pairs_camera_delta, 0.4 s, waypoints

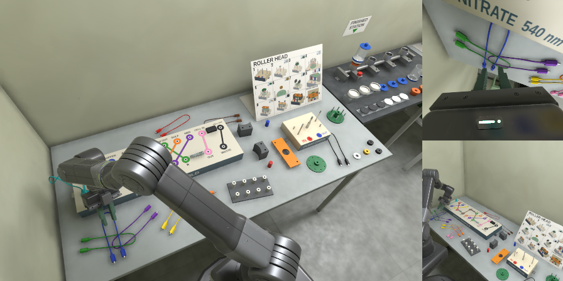R -359 278 929, 15 94 31, 67 -33 67, 24. Base. Camera 1009, 5 -60 -80

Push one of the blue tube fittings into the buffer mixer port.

position x=+38 y=+75 z=-15 rotation rx=-2.7 ry=+27.1 rz=-1.9 | base forward=+0 left=+0 turn_left=+0.0
